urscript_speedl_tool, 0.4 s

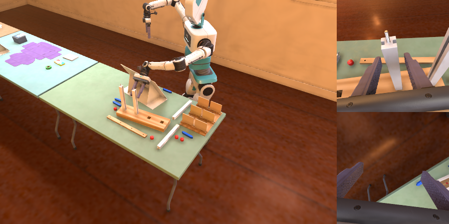R -193 970 2247, 0 100 0, 20 0 -98, 128. L -251 1109 1437, -35 57 -74, -90 0 43, 50. Base. Camera 1334, 0 66 75, 100 -1 0

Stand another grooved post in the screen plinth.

speedl(in_tool([0.000, 0.000, 0.000, 0.00, 0.00, 0.00]), a=5) # right
rq_move(0) # right
speedl(in_tool([-0.007, -0.010, -0.073, 0.00, -0.06, 0.01]), a=5) # left
rq_move(155) # left
set_base([0.000, 0.000, 0.000])
